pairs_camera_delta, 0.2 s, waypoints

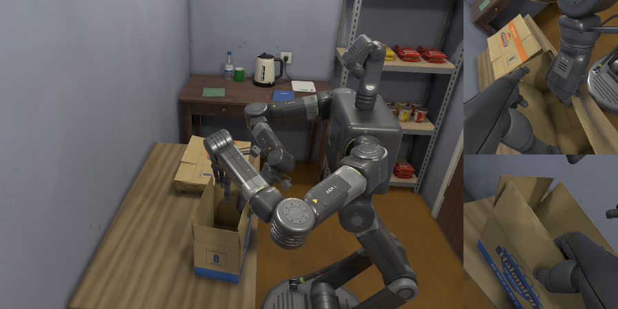R 62 207 1329, -3 87 50, -97 10 -23, 0, tips 17 50 122, 21 65 124, 4 56 125, -12 54 120, -27 61 109. L -7 120 1229, 2 94 34, -8 34 -94, 96, tips 15 1 124, 27 -144 97, 4 -153 102, -13 -95 122, -27 -95 107. Base. Camera 1042, 3 -86 -51

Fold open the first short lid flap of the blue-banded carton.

R: position x=-15 y=-47 z=+20 rotation rx=+0.1 ry=+0.1 rz=+0.0 thumb thumb_x=-4 thumb_y=+26 thumb_z=-16 index index_x=+0 index_y=-9 index_z=-3 middle middle_x=+1 middle_y=-25 middle_z=-17 ring ring_x=+0 ring_y=+1 ring_z=+0 little little_x=+0 little_y=+0 little_z=+0 | L: position x=+18 y=+43 z=-78 rotation rx=+15.5 ry=-9.1 rz=-1.6 thumb thumb_x=+0 thumb_y=+0 thumb_z=+0 index index_x=+0 index_y=+0 index_z=+0 middle middle_x=+0 middle_y=+0 middle_z=-1 ring ring_x=+0 ring_y=-1 ring_z=+0 little little_x=+0 little_y=-1 little_z=+0 | base forward=+0 left=+0 turn_left=+0.0
